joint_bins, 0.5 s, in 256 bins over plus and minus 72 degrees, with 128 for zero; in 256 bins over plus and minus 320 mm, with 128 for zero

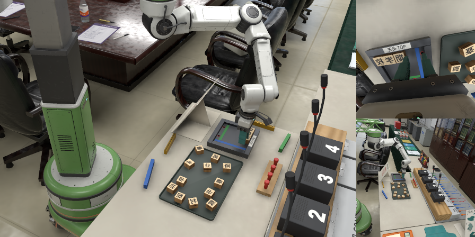R joints -23 90 126 102 -81 -55 123, 694 -148 63, 0 0 -100, -42 -91 0, 33. Torso joints 484. Base. Camera 429 -1313 1042, -1 80 -61, 100 3 3

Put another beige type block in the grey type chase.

140 134 130 161 144 126 133 102 128 128 128 128
